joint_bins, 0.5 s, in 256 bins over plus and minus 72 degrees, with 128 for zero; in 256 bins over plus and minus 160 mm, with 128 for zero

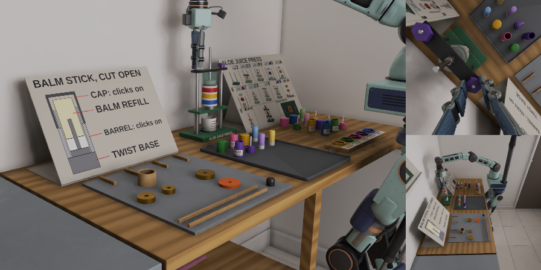R joints -24 59 -4 37 4 84 138, 656 265 269, 0 1 -100, -89 45 0, 27. Torso joints 384. Base. Camera -426 1430 441, 65 -72 -26, -74 -67 1

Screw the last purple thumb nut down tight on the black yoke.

127 127 125 129 131 127 149 41 128 128 128 128
